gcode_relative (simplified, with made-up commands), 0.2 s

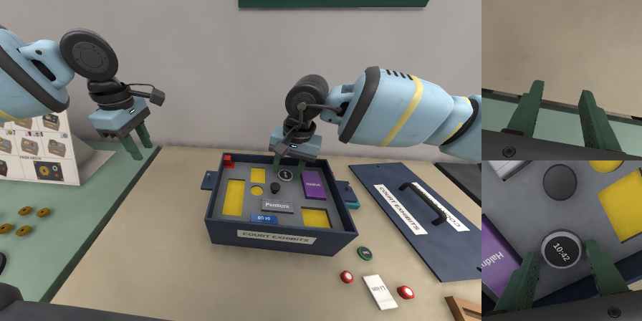R 523 -90 973, 0 0 -100, 32 95 0, 49. L 498 294 1041, 0 0 -100, -100 1 0, 38. Base. Head 6 43. Camera 201 8 1304, 73 7 -68, 10 -100 0

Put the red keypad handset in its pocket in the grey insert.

T1 G91 G1 X5.7 Y-7.2 Z22.5 A0.0 B0.0 C-4.3 S64.4
